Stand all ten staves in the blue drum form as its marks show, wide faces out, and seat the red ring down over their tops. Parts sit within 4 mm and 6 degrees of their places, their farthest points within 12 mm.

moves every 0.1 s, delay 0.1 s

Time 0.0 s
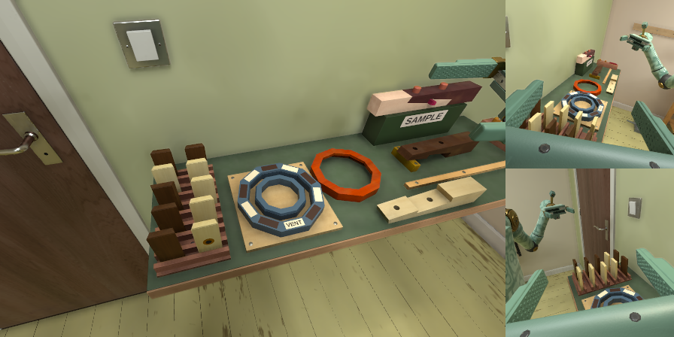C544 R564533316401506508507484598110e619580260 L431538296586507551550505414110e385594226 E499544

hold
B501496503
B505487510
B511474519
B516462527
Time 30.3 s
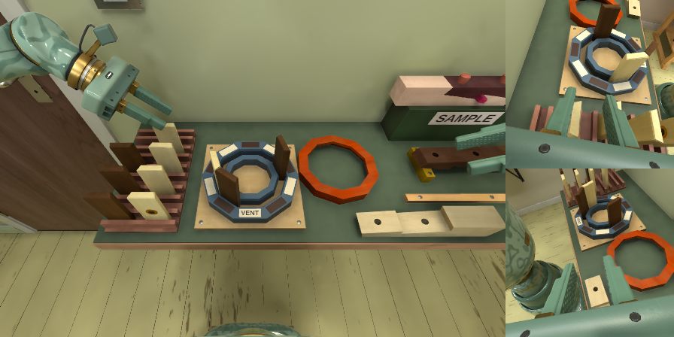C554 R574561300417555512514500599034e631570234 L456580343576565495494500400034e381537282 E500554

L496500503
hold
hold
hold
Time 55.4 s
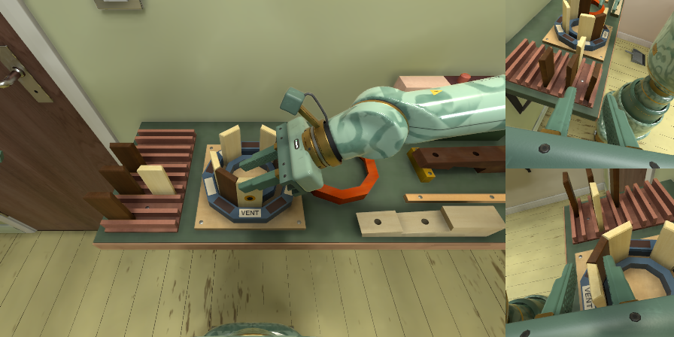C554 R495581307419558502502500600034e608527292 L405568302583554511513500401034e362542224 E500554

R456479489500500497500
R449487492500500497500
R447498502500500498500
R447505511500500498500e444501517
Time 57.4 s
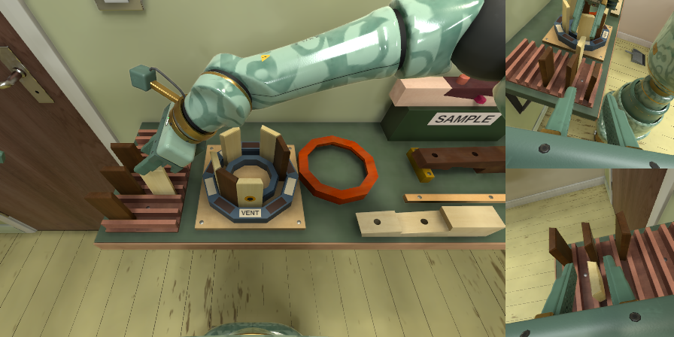C554 R451582315424566500500500600034e561523307 L405569302583554511513500401034e363542224 E500554

R497519500
R497518499
R498511499
hold
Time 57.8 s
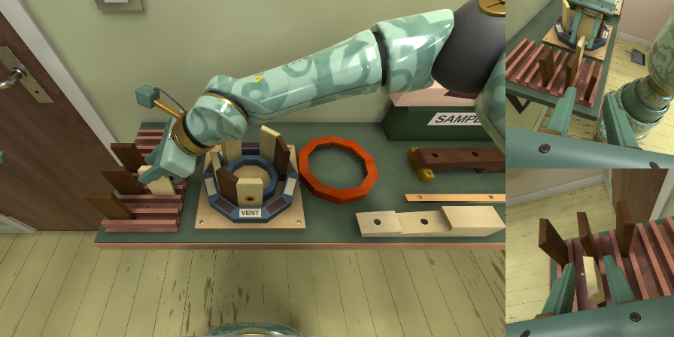C554 R450589315425566500500500600034e559528308 L405569302583554511513500401034e363542224 E500554

R501500500
R501499500500500500466
hold
hold
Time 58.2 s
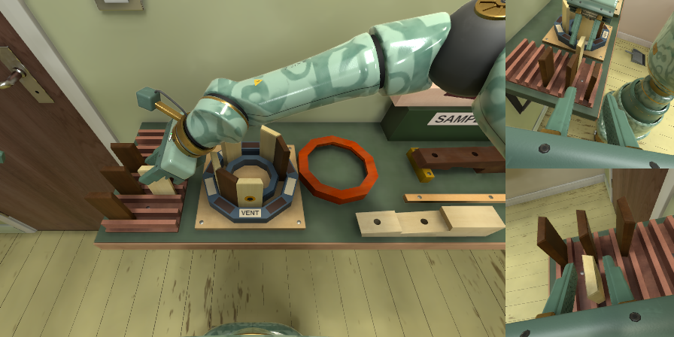C554 R450590315425566500500500600017e559528308 L405569302583554511513500401034e362542224 E500554

hold
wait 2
R500488499
R501475500500499500500
R507461500500493500500
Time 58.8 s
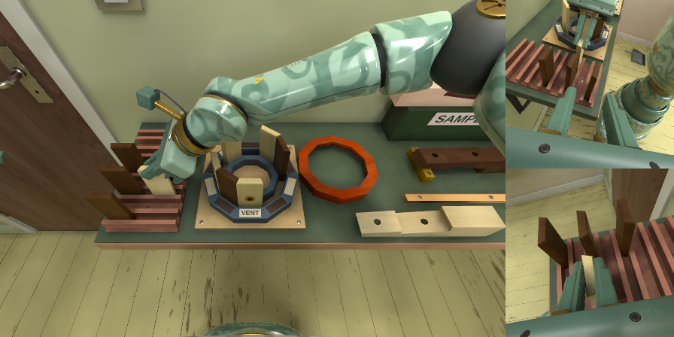C554 R450588315424566500500500600012e559527308 L405569302583554511513500401034e363542224 E500554

R513452499500486500500
R519450498500480500500
R523451497499477500500
R530460497499476501500
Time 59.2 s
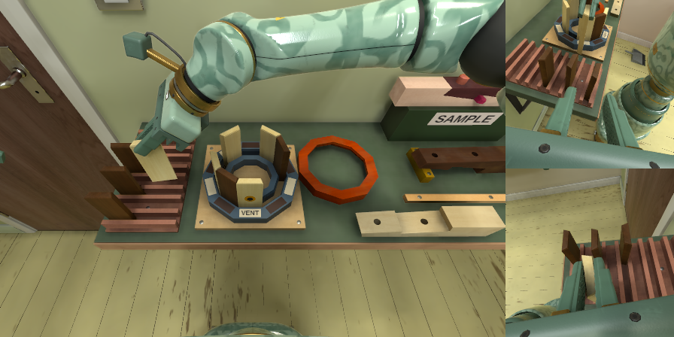C554 R455569315426566487482500598012e566525307 L405569302583554511513500401034e362542224 E500554

R539471498499475501500
R548485499499476500500
R555494500500476500500
R557499500500476500500
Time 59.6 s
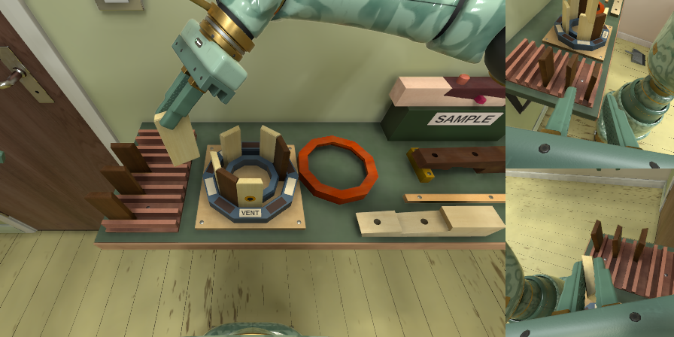C554 R471556314435565462449500586012e574525306 L405569302583554511513500401034e363542224 E500554

R558500500499476499500
R559501501499476499500
R558504501500475499500
R550515500500475500500
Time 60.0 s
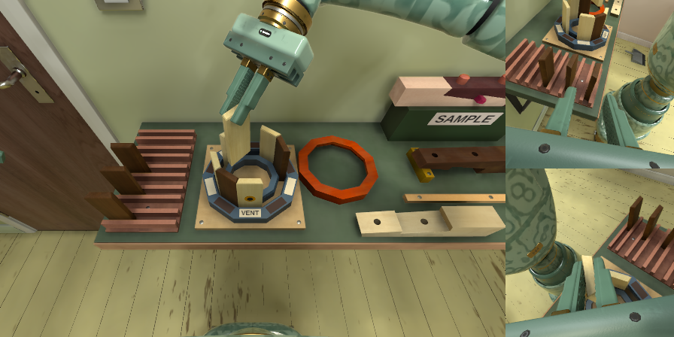C554 R496556314451565442423500564012e582525305 L405569302583554511513500401034e363542224 E500554

R542528500500477500500
R533540500500482499500
R526546500500487499500
R519540500
